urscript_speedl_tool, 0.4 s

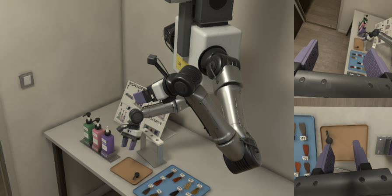R -92 1138 1601, -25 89 -37, -83 0 56, 40. L 11 534 1059, -65 51 57, 64 -3 76, 94. Base. Camera 1313, 0 46 89, 100 -1 0

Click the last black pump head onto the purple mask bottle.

speedl(in_tool([-0.053, -0.146, 0.189, 0.06, -0.01, -0.10]), a=5) # right
rq_move(147) # right
speedl(in_tool([0.000, 0.000, 0.000, 0.00, 0.00, 0.00]), a=5) # left
rq_move(0) # left
set_base([0.000, 0.000, 0.000])
